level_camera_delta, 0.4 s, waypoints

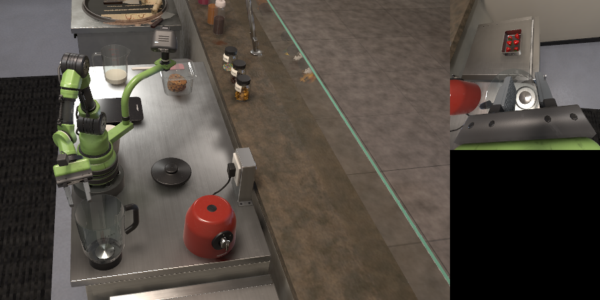R -316 1009 944, 33 57 -75, -93 4 -37, 36. Camera 1278, 5 65 76, 100 -8 0

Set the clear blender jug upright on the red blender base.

R485517493507515497500
